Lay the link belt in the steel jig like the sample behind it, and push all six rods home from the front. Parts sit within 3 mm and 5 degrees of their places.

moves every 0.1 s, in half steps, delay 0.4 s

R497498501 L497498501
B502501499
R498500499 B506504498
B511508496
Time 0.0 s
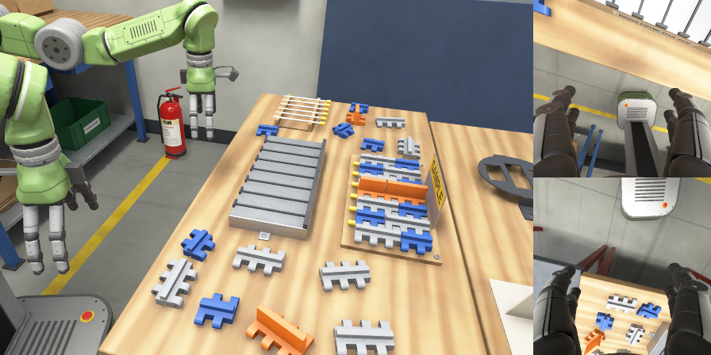C535 R419616362500600500495500600127t518426647i518574647m482574647r482426647e345574364 L463616466500600500506500400126t518574647i518426647m482426647r482574647e387568464

B517513494
B523517492
B529521491
B533524489
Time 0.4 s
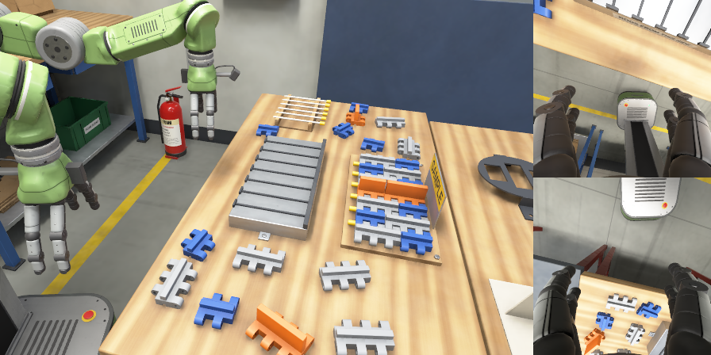C535 R421616363500600500495500600127t518426647i518574647m482574647r482426647e347574365 L465615467500600500505500400126t518574647i518426647m482426647r482574647e390568465

B537527487
B542530486
R497498501 B546532485
B548534484
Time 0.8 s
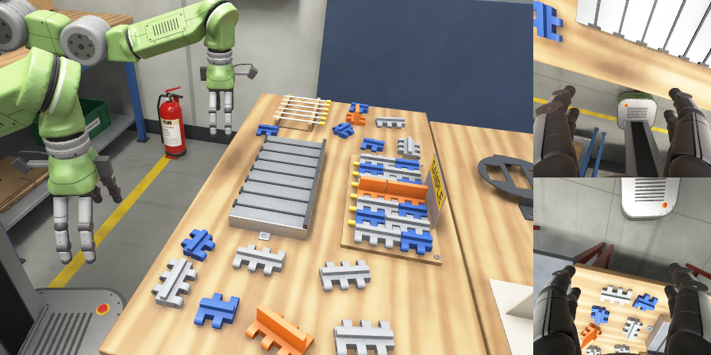C535 R431616370500600500498500600127t518426647i518574647m482574647r482426647e358574374 L478616472500600500502500400126t518574647i518426647m482426647r482574647e403568473

B551536482
B554538482
B556540481
B556540481
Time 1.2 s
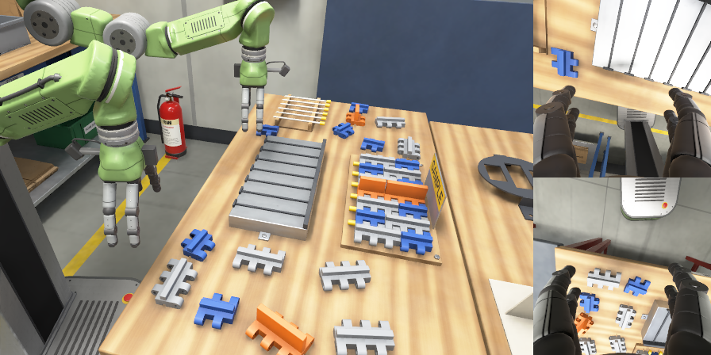C535 R446616378500600500502500600127t518426647i518574647m482574647r482426647e370574384 L497616479500600500498500400126t518574647i518426647m482426647r482574647e419568481

B557540481
B557540481
B556540481
B554539481
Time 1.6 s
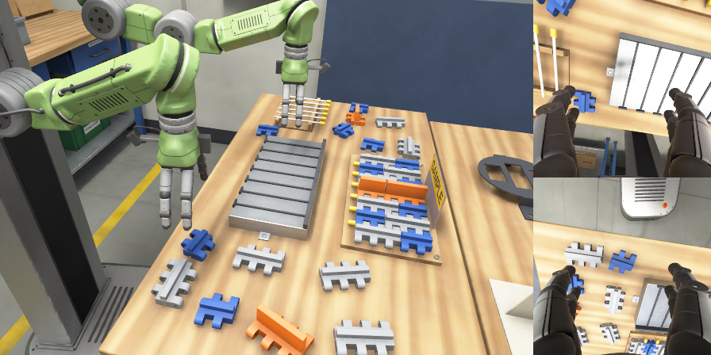C535 R467616389500600500508500600127t518426647i518574647m482574647r482426647e391574398 L524616486500600500492500400126t518574647i518426647m482426647r482574647e445568493

B552537482
B550536483
B547534484
B544531485
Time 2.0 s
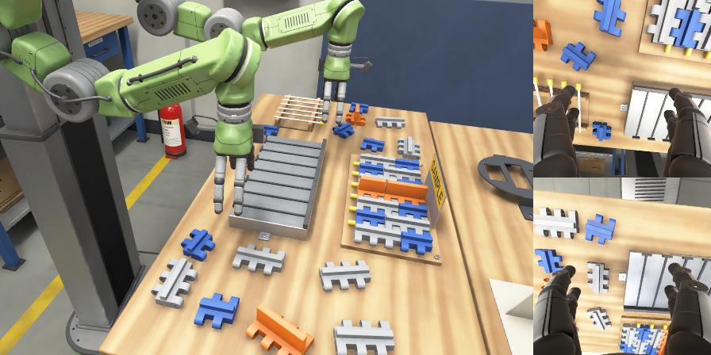C535 R490616399500600500514500599127t518426647i518574647m482574647r482426647e414574413 L552616493500600500487500401126t518574647i518426647m482426647r482574647e474568504

L496498498 B540528487
B535525488
B530522490
B525518492
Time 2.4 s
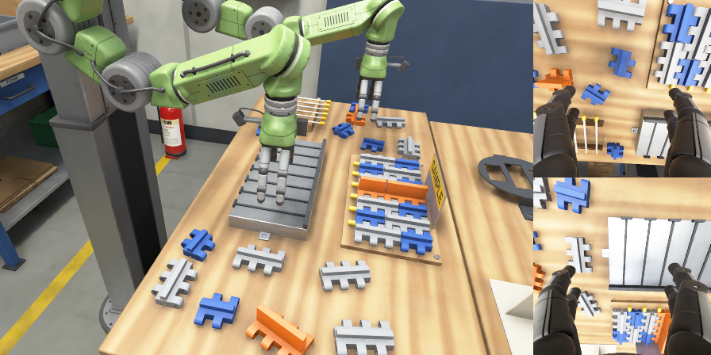C535 R510616407500600500519500598127t518426647i518574647m482574647r482426647e436574425 L577616497500600500481500402126t518574647i518426647m482426647r482574647e500568512

B519514493
B514510495
B509506497
hold
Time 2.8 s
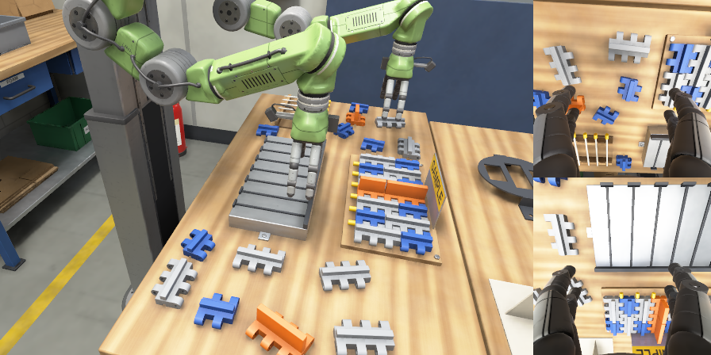C535 R524616411500600500522500598127t518426647i518574647m482574647r482426647e451574432 L595616499500600500478500402126t518574647i518426647m482426647r482574647e519568518

hold
hold
hold
hold
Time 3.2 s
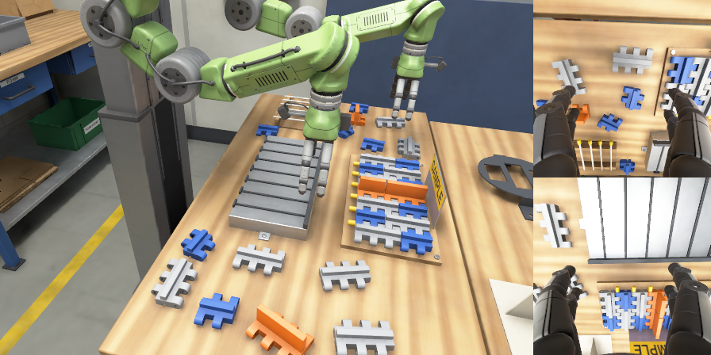C535 R529616413500600500523500597127t518426647i518574647m482574647r482426647e458574435 L601616500500600500477500403126t518574647i518426647m482426647r482574647e527568519

hold
R513500496t500503500i500497500m500497500r500503500 L496502516500480500500t500497500i500504500m500504500r500496500
R525502490t500509500i500491500m500491500r500509500 L492504530500458500500t500491500i500509500m500509500r500491500
R530502484t500512500i500488500m500488500r500512500 L492504534500452500500t500488500i500512500m500512500r500488500
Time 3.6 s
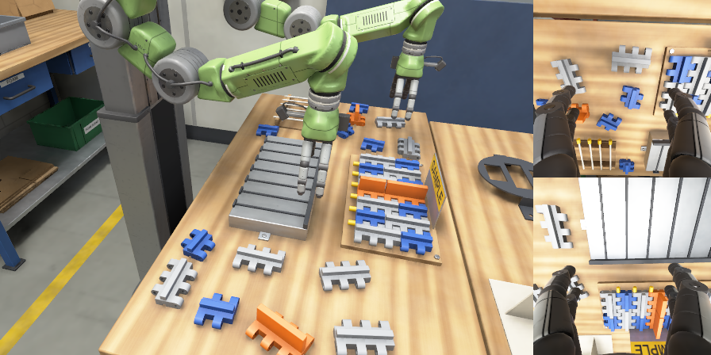C535 R529616412500600500523500597127t518426647i518574647m482574647r482426647e458574435 L600616499500600500477500403126t518574647i518426647m482426647r482574647e527568519

R532504480t500510500i500489500m500489500r500511500 L491504536500452500500t500490500i500511500m500511500r500489500
R537506471t500507500i500489500m500489500r500511500 L489506535500450500500t500493500i500511500m500511500r500489500
R538506463t500505500i500489500m500489500r500511500 L491506536500450500500t500494500i500511500m500511500r500489500
R524506456t500505500i500489500m500489500r500511500 L492506534500450500500t500495500i500511500m500511500r500489500
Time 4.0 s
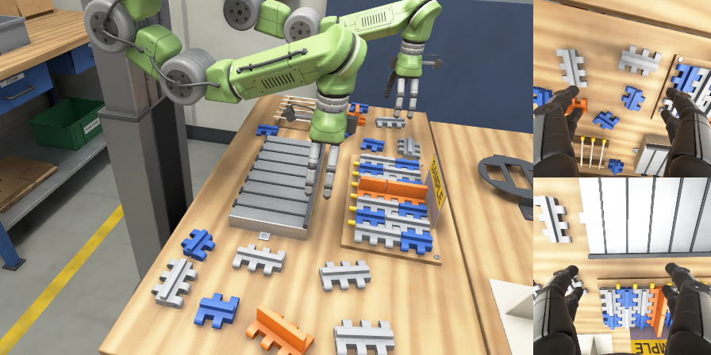C535 R533616411499600500523500597119t518433647i518567647m482567647r482433647e462574434 L600617504500600500497500400119t518568647i518433647m482433647r482567647e526570521

R503508450t500506500i500489500m500489500r500511500 L492504534500450500500t500494500i500511500m500511500r500489500
R484508447498498499500t500507500i500489500m500489500r500511500 L489504535502452501500t500493500i500511500m500511500r500489500
R470506445t500508500i500489500m500489500r500511500 L489504535502452501500t500492500i500511500m500511500r500489500
R457506447t500509500i500489500m500489500r500511500 L491504536500450500500t500491500i500512500m500512500r500488500
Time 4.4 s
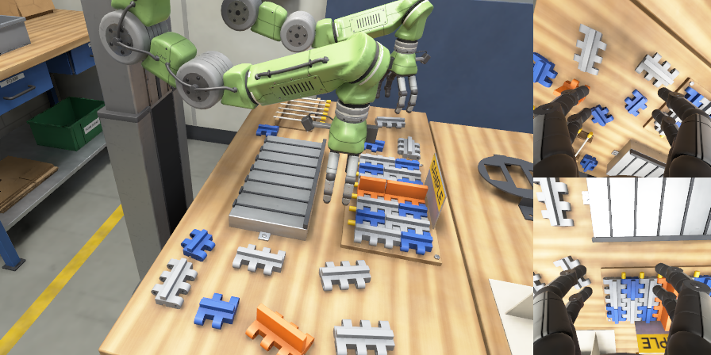C535 R541618404499600501523500597095t518443647i518553647m482553647r482447647e471574431 L598618511500600500534500406094t518557647i518447647m482447647r482553647e524573524

R449506454t500509500i500488500m500488500r500512500 L491504536500450500500t500491500i500512500m500512500r500488500
R447506458t500509500i500488500m500488500r500512500 L491504536500452500500t500491500i500512500m500512500r500488500
R447504458t500509500i500489500m500489500r500511500 L491506536500452500500t500491500i500511500m500511500r500489500
R445504457500500500500t500512499i500494499m500494499r500506499 L491506536500450500500t500488500i500506500m500506500r500494500
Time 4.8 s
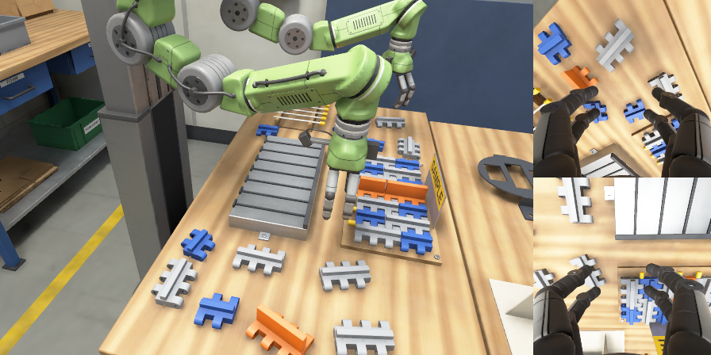C535 R537620391500600500523500597073t518451647i518540647m482540647r482460647e472575427 L597619519500600500567500426072t518548647i518460647m482460647r482540647e523576527

R445506457t500512499i500496499m500496499r500504499 L492504534500450500500t500488500i500504500m500504500r500496500
R445506459t500502499i500497499m500497499r500503499 L492504534502450501500t500498499i500503499m500503499r500497499
R445506459t500506499i500487497m500487497r500513497 L492504534502452501500t500494498i500512497m500512497r500488497
R445506459499498502500t500502500i500499500m500499500r500501500 L491504536500452500500t500497500i500501500m500501500r500499500
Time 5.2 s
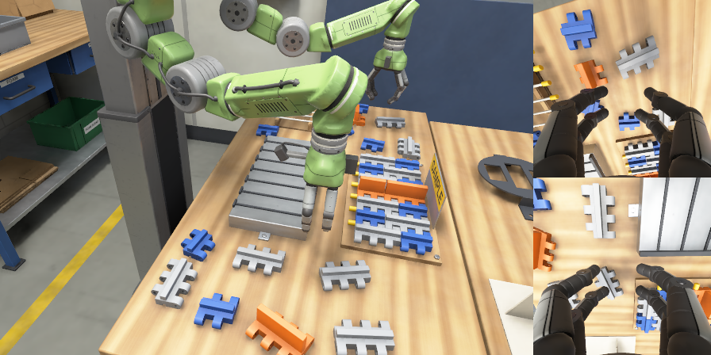C535 R526621382500600500523500597048t518463647i518527647m482527647r482473647e466576427 L595621527500600500590500456047t518537647i518473647m482473647r482527647e521578531

R445504457t500504501i500502501m500502501r500498501 L491506536500450500500i500498501m500498501r500502501
R445504457i500504501m500504501r500496501 L492506534500450500500t500500501i500497501m500497501r500503501
R445506457t500507498i500490497m500490497r500510497e492494494 L492504534500450500500t500498500i500497500m500497500r500503500
R445506457t500502500i500502500m500502500r500498500e493490492 L493504537500450500500
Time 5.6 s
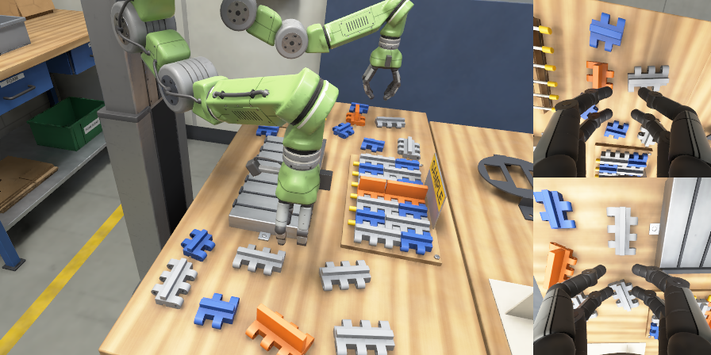C535 R514623372500600501522499597032t518472646i518519645m482519645r482481645e462576427 L594622534500600500600500493031t518528646i518481645m482481645r482519645e520581533

R445506459e494494490 L491506536500452500500
R448506461i500507502m500507502 L492506534500452500500
R452508462r500497501 L492508534502450501500
R453512465 L491508536502450501500
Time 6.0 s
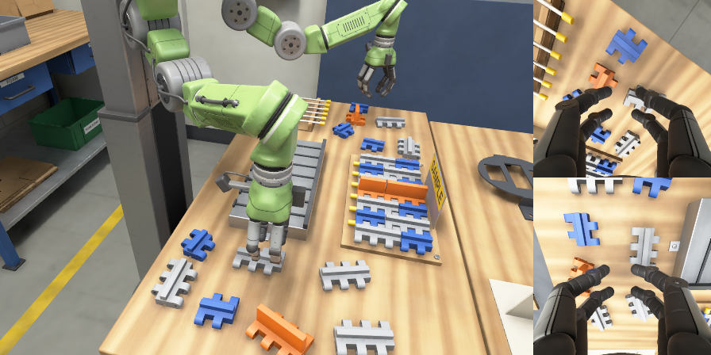C535 R502624362500600500522500598025t518477646i518518645m482518645r482482645e460575426 L592623542500600500595500531032t518525647i518477646m482477646r482523646e519583536

R456514467 L491512536500452500500
R464518473 L492514534500452500500
R470520476498498499500 L492518534500452500500
R477524484 L492524530500458500500
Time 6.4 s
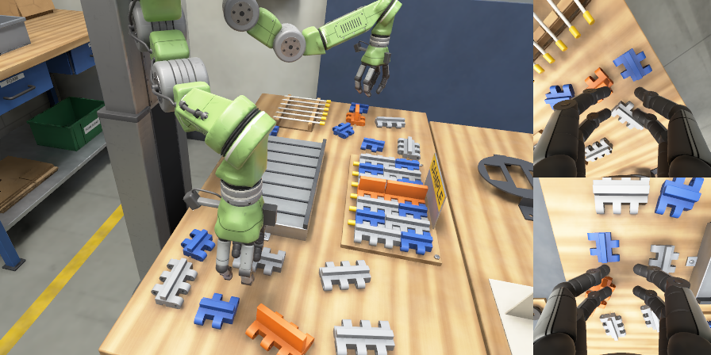C535 R491626354500600500522500598033t518476647i518524647m482524647r482476646e459574423 L591625550500600500576500565032t518524647i518476646m482476646r482524646e518585539

R485522490 L494528526501464498500
R491522496 L496530516501476498500
R495520497 L496528509500488500500
R498512499 L498516504
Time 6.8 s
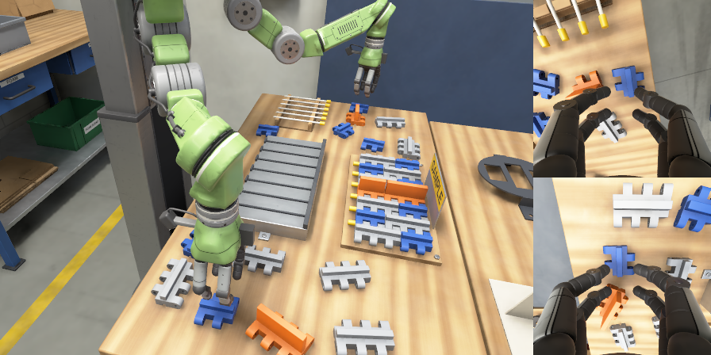C535 R484631348500600500521500598033t518476647i518524647m482524647r482476647e459576420 L589629557500600499548501588032t518524647i518476646m482476646r482524646e517588542

hold
R497500501
L496500500
hold
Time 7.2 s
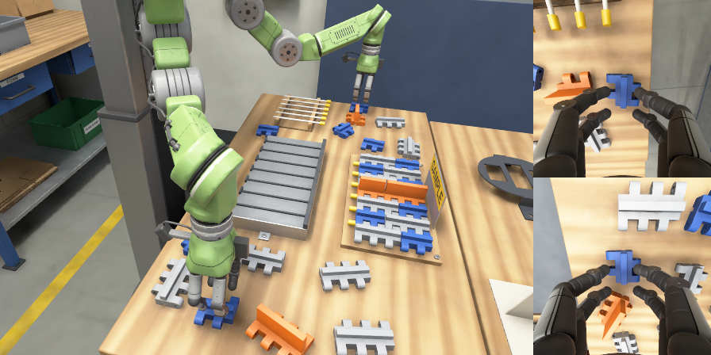C535 R482635347500600500521500598033t518476647i518524647m482524647r482476647e458578419 L589636560500600500534501594032t518524647i518476646m482476646r482524646e516590543

hold
R497498501 L497498501
L497496501
hold
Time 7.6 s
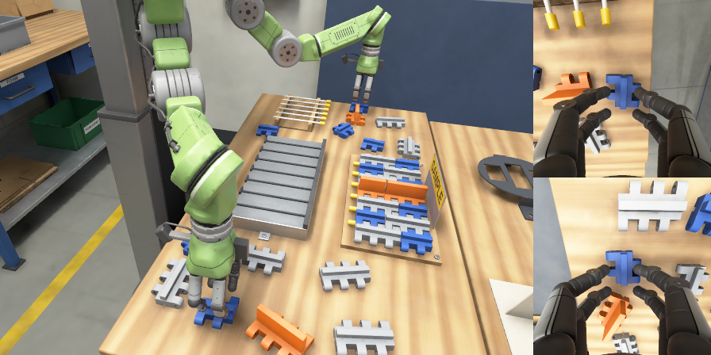C535 R482636347500600500521500598033t518476647i518524647m482524647r482476647e458578420 L589636560500600500534500594032t518524647i518476646m482476646r482524646e516591543

L497498501
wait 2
L501516503t500495500i500504500m500504500r500496500
L500532504
L498536504t500495500i500504500m500504500r500496500
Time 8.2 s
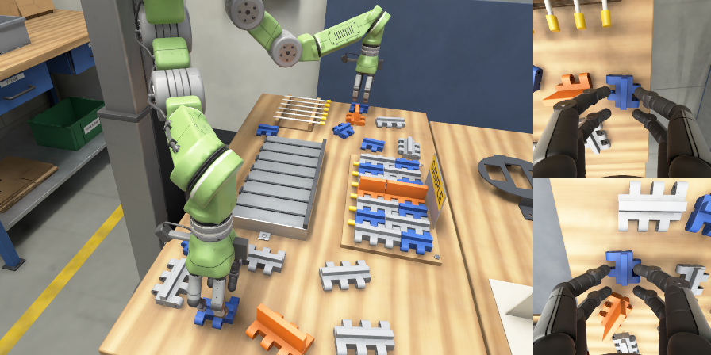C535 R482636347500600500521500598033t518476647i518524647m482524647r482476647e458578420 L588636560500600500534500594032t518524647i518476646m482476646r482524646e516591543

L498532504t500495500i500504500m500504500r500496500
L499518502t500495500i500504500m500504500r500496500
Lt500496500i500504500m500504500r500496500
Lt500496500i500504500m500499500r500496500
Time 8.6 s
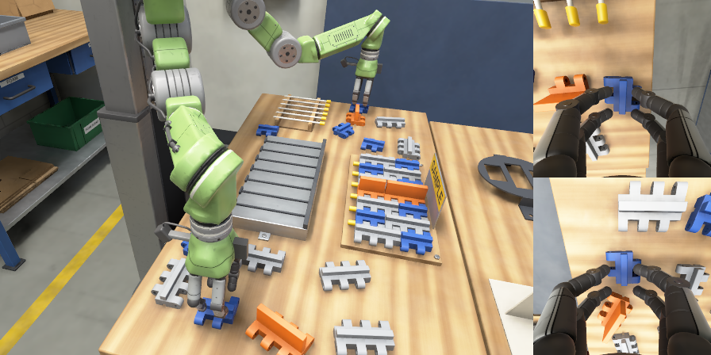C535 R482636347500600500521500598033t518476647i518524647m482524647r482476647e458578420 L589640561500600500534500594025t518520647i518479646m482479646r482521646e515591543

Lt500496500i500499500m500499500r500496500
R499498502 Lt500496500r500496500
L496506500500500500500t500501500r500496500
Lr500496500
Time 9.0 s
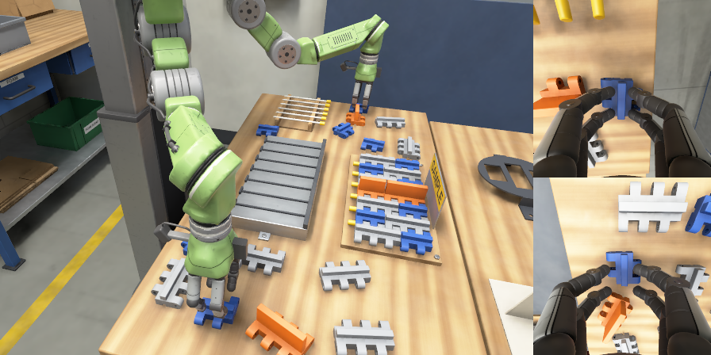C535 R482636346500600500521500598033t518476647i518524647m482524647r482476647e458578420 L589643561500600500534500594016t518515646i518482646m482482646r482517646e515592543

Lr500496500
L496506500t500499500m500501500r500499500
Lt500495499i500506499m500508498r500494498
Lt500493497i500510497m500511496r500491496
